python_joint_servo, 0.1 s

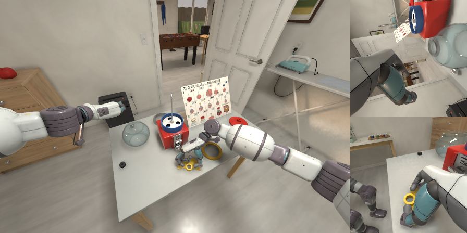R joints 77 44 -70 99 109 -73 -32, 520 -74 752, -59 5 -81, 9 100 -1, 28, tips 24 25 133, 24 92 135, 9 54 93. L joints 136 78 -123 129 6 -31 13, 719 326 1004, 84 32 -44, -37 93 -2, 34, tips 21 -21 153, 22 -95 155, 9 -54 93. Torso joints 418. Base. Head 0 41. Camera 227 0 1377, 75 0 -66, 0 -100 0
right.servo_j([1.342, 0.773, -1.216, 1.728, 1.904, -1.266, -0.557])
right.gripper.move(0.028)
right.move_thumb(0.024, 0.025, 0.133)
right.move_index(0.024, 0.092, 0.135)
right.move_middle(0.009, 0.054, 0.093)
left.servo_j([2.373, 1.365, -2.151, 2.252, 0.105, -0.540, 0.232])
left.gripper.move(0.034)
left.move_thumb(0.021, -0.021, 0.153)
left.move_index(0.022, -0.095, 0.155)
left.move_middle(0.009, -0.054, 0.093)
torso.move(0.418)
base.move(0.000, 0.000, 0.000)
head.move(0.002, 0.722)

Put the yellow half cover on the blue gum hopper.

right.servo_j([1.329, 0.771, -1.218, 1.723, 1.894, -1.257, -0.567])
right.move_middle(0.009, 0.054, 0.092)
left.move_thumb(0.022, -0.021, 0.153)
left.move_index(0.021, -0.095, 0.155)
head.move(0.003, 0.722)
